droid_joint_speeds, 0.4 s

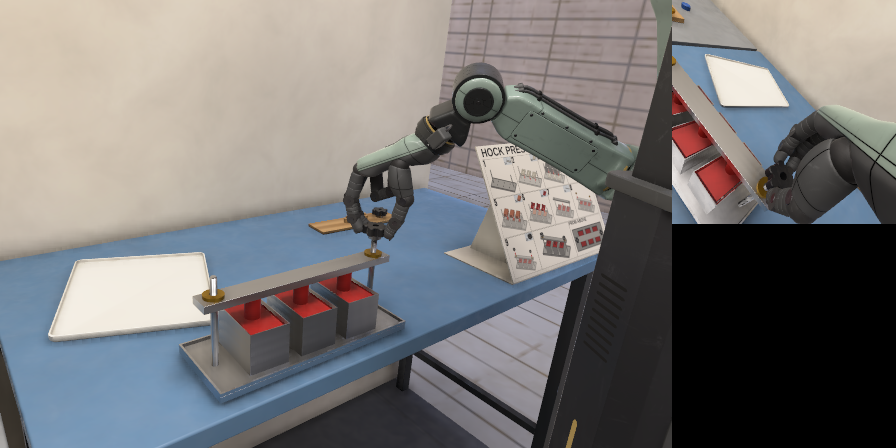R joints -76 -22 136 -17 -79 26, 198 319 173, 1 3 -100, 66 75 3, 31, tips 19 31 148, 31 81 149, 8 81 149, -13 52 67. Torso joints 771. Base. Camera -562 523 448, 93 -17 -33, -16 -99 6

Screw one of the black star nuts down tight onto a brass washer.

[0.00, -0.01, -0.03, 0.00, 0.03, 0.01, 0.86, 0.000, 0.000, 0.000, 0.000, 0.000, 0.000, 0.000, 0.000, 0.000, 0.000, 0.000, 0.000, 0.000, 0.000, 0.000, 0.000]
